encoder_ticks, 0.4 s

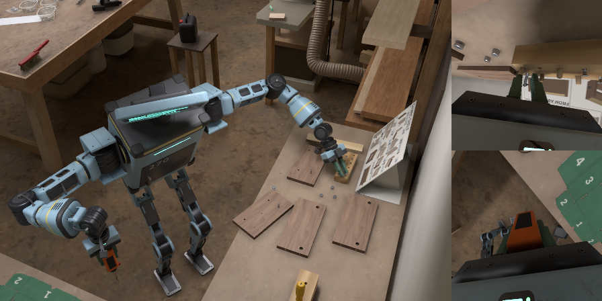R joints 125 80 -84 117 97 -101 -142, 406 -415 1005, 1 0 -100, 0 -100 0, 42. L joints 126 90 -127 81 119 -18 -30, 501 664 832, 72 0 -70, -1 100 0, 18. Torso joints 402. Base. Camera 1405 -534 2312, -62 39 -68, 57 82 -5
3471,2962,1091,3384,3153,897,430,42,3481,3074,600,2968,3405,1841,1702,18,402,0,0,2048

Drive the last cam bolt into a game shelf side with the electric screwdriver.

3472,2962,1092,3384,3155,895,430,32,3487,3088,612,2980,3367,1824,1731,18,402,0,0,2048
